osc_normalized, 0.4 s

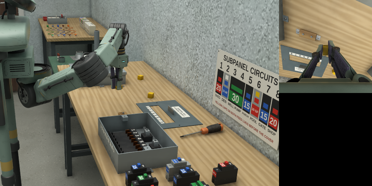R 581 62 948, 0 -1 -100, -37 93 -1, 15. Base. Camera 281 -1451 1473, 24 91 -34, 97 -25 3

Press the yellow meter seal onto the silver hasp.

[-0.272, 0.640, 0.001, -0.008, 0.008, -0.099, 1.00, 0.000, 0.000, 0.000]
